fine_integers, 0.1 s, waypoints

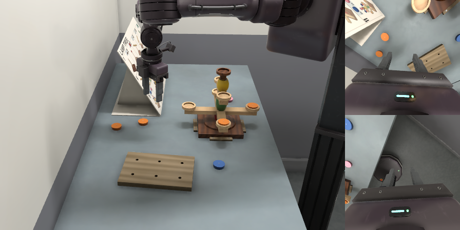R 215 -429 172, 0 0 -100, -42 -91 0, 43. L 454 228 163, 0 0 -100, -95 31 0, 58. Base. Camera -190 1173 764, 44 -74 -51, -86 -52 1
21493,-42935,17194,-30652,6770,23,4303,45383,22825,16335,-18462,25410,56,5800,0,0,0

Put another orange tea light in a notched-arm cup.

21525,-42925,17167,-30686,6702,-57,4303,47014,21857,16228,-11470,29234,81,5800,39,8,-7
